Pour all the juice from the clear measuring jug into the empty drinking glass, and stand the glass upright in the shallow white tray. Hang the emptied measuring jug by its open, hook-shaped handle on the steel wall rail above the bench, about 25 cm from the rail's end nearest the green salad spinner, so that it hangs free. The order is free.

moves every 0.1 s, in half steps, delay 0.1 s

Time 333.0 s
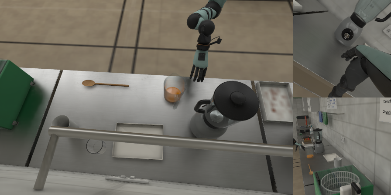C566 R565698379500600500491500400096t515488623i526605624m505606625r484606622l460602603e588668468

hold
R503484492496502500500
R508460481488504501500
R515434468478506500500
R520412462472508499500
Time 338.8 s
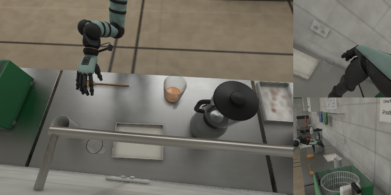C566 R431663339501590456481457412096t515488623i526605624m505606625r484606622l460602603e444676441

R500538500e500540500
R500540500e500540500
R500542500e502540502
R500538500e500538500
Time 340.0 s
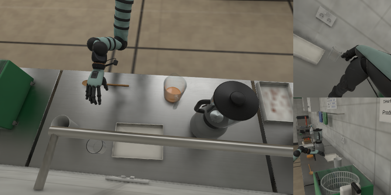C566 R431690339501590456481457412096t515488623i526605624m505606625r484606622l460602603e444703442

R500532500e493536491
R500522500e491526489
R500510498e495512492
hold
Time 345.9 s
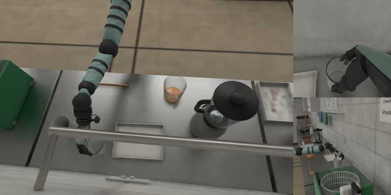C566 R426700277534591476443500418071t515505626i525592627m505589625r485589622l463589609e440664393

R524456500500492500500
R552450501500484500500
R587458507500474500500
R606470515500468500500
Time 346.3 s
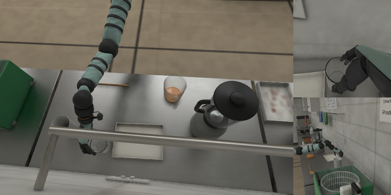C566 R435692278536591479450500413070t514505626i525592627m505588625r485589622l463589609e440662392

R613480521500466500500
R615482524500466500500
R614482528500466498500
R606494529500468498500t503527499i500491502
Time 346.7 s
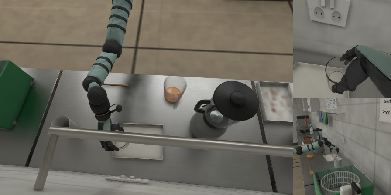C566 R460688283540591489474499403070t514505626i525592627m505588625r485589622l463589609e445662391

R591510529500472498500
R561530522502482498500
R527536509502492498500i499487502m500485498
R506524503
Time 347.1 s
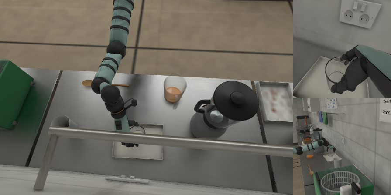C566 R477692288542591496490500400072t515504626i525596627m505587625r485589622l463589609e450664391

R500506500
hold
hold
R500510500
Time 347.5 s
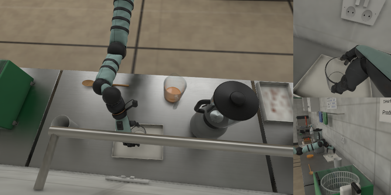C566 R477694288542591496491500400073t515504626i525596627m505587626r485589622l463589609e451666392

R500520500
R500524500
R500518498
R500508498
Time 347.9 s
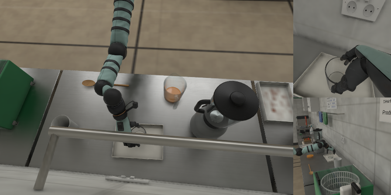C566 R477698288542591496491500400073t515504626i525596627m505587626r485589622l463589609e451668393

R500504500t503521500i500490502m500489499
Rt501507501i500497501m500496500
Rt499500500i500501500m500501500
Rt499500500r500501500l500501500
Rt500501500m500501500r500502500l500500501
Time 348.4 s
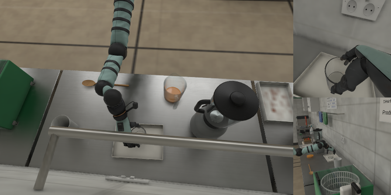C566 R477699288542591496491499400076t515501626i525597627m505588626r485589622l463589609e451669393

Rt500501501m500501500l500501500
Rt500499501m500503500r500504500l499503499
Rt500498500m500504500r500504500l499505498
Rt501500500
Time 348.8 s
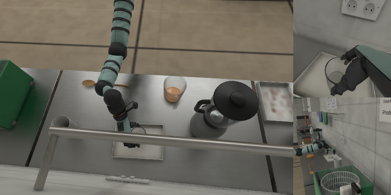C566 R477699288542591496491500400081t514498626i525598627m505590626r485591622l463590609e451669393

hold
hold
Rt501502501
hold
Rt501503500
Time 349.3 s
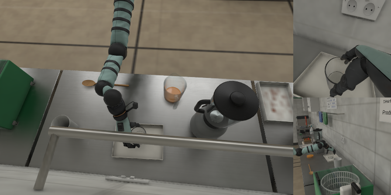C566 R477699288542591496491500400084t515496625i525598627m505593626r485594622l463591608e451669393

hold
Rt500505501
hold
Rt500503501
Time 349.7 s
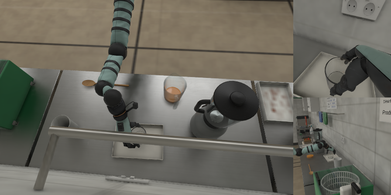C566 R477699288542591496491500400082t515498625i525598627m505593626r485594622l463592608e451669393

Rt500505501
R500496500
R494476499t500506501
R488448499498498498500i500498501
R492420505495494490500
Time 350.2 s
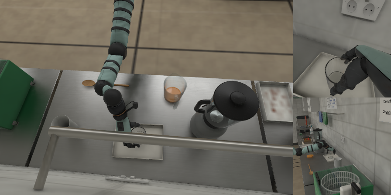C566 R477697288542591496491500400080t515500626i525598627m505593626r485594622l462592608e451668392

R507414513490492481500t500494499i501505498m500499499r500498500l501498501
R535438529485486467500t500491498i500503498m500495499r500495500l501494501
R561468548483480455500t500491498i500499499m500492500r501492500l502491501
R573488567487478451500i499493499m500490500r501490500l502490500
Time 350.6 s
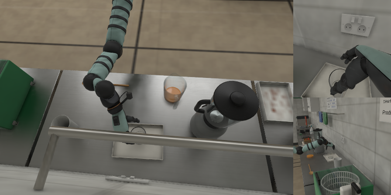C566 R480680291555583492497492400082t515498626i525599626m505591625r485592622l463589609e446664392

R574494577489478449500t500497499i499490500m500489500r501489500l502491500
R571504583494480446500i499490500m500489500r501489500l502491500
R567516582502486443500i499490500m500489500r501489500
R554536571510492443500i499489500m500490500r501489500l501495500
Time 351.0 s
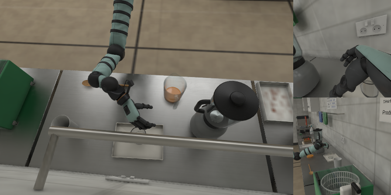C566 R497678307582557496507482402076t515493624i524589626m505578625r486579622l466577609e446681401

R541554562517496446500i499489500m500495500r500495500l501495500
R529564551521500450500i499489500m500497500r500496500
R525566544523502453500t500501500m500500501
R528554533518502464500t500512502i500498499m500497499
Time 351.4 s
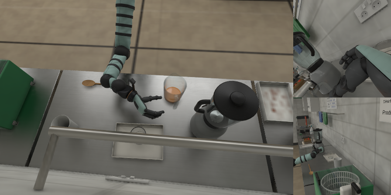C566 R507687321598520502504490401065t515492624i523575626m505569625r487570622l467570609e451699417

R531536523512502477500t500503500i500499500m500499500
R519516510507500489500t500504500i500496500
Rt500503499i500496500
R500500498t500508500
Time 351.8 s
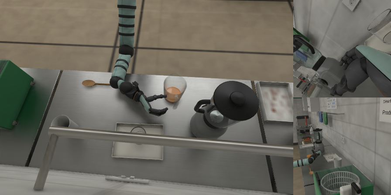C566 R513694326600500502502500400057t515498625i523571625m505568625r487569622l467570609e455705425

Rt500510500i500499500
Rt500511500
Rt500511500
Rt500512500
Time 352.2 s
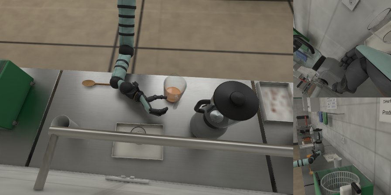C566 R513694326600500502502500400045t515508625i522568625m505568625r487569622l467570609e455705425

Rt500512500
Rt500507500
Rt500506500
R506500499t501510498i500495499m500497499
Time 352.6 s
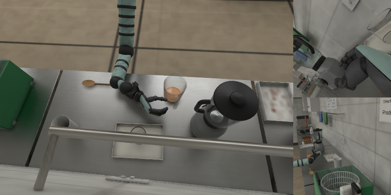C566 R513694326600500502502500400032t515521625i522568625m505568625r487569622l467570609e455705425

R512498499t500502500i500500501m500501500
R516498498t500501500i500501500m500501500
R518500498
R528500501t500499500
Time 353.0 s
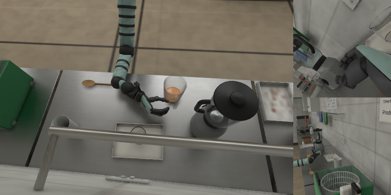C566 R515694326600500502502500400027t515526624i522567626m505568625r487569622l467570609e456705425

R538500502
R544500501
R540500502
R524500502
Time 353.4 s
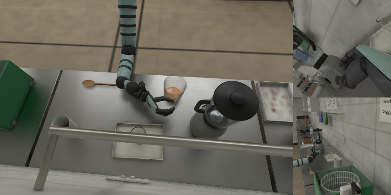C566 R523694326600500502502500400028t515525624i522568625m505569625r487569622l467570609e460706425

hold
R500500500
Rt500501500i500499500m500499500r500498500l500499500
Rt500505500i500496500m500495500r500495500l501495500
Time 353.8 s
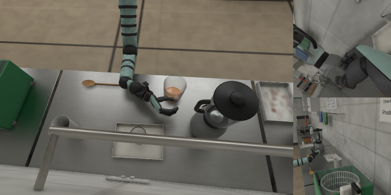C566 R526694326600500502502500400028t515525624i522568625m505569625r487569622l467570609e461706426

hold
Rt500504500i500496500m500495500r500495500l501495500
Rt500504500i500496500m500495500r500495500l501495500
Ri500496500m500495500r500495500l501495500
